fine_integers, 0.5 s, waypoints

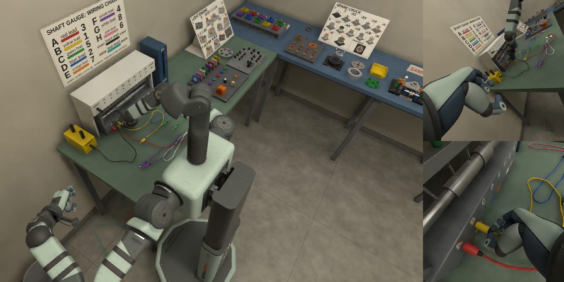R 654 -182 891, 64 35 -69, -1 -89 -46, 0, tips 14 30 90, 16 44 92, 5 36 55, -8 34 49. L 391 302 1101, 5 -41 -91, -66 67 -33, 14, tips 14 -21 90, 14 -58 92, 5 -37 62, -8 -34 56. Base. Camera -226 475 2106, 27 -56 -79, -85 -53 8
65384,-18240,89113,-25319,2270,-9073,0,1405,2956,8977,1579,4407,9164,533,3640,5477,-816,3402,4873,39060,30226,110073,10714,-27714,6193,1370,1423,-2108,9032,1408,-5807,9163,461,-3670,6234,-818,-3356,5560,0,0,0

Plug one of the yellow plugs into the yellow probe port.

66713,-18057,89528,-25282,2248,-9171,0,1466,3485,8740,1680,3798,8866,533,3741,5295,-818,3545,4747,39170,30245,110018,10714,-27690,6186,1329,1426,-2100,9033,1395,-5801,9115,459,-3693,6251,-821,-3332,5559,0,0,0
